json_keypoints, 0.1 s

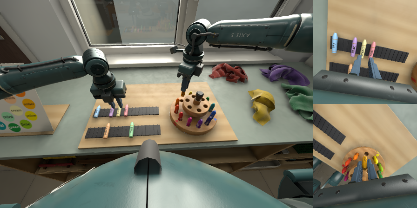R 489 -146 135, -3 2 -100, 81 -59 -4, 14. L 444 148 86, 10 -2 -100, -1 -100 2, 21. Base. Head -3 49. Camera 107 -4 466, 66 -3 -75, -5 -100 0
{"right": {"points": [492.0, -148.6, 255.0, 474.7, -135.6, 135.7, 502.5, -156.0, 134.4]}, "left": {"points": [432.4, 150.4, 205.0, 443.9, 127.3, 85.9, 444.3, 168.8, 85.2]}, "base": [0.0, 0.0, 0.000], "head": [-0.051, 0.850]}

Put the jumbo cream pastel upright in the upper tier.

{"right": {"points": [490.4, -149.3, 242.2, 478.3, -139.1, 122.3, 501.3, -156.9, 122.0]}, "left": {"points": [442.9, 156.3, 185.9, 445.0, 134.9, 66.0, 444.8, 176.4, 65.8]}, "base": [0.0, 0.1, 0.000]}
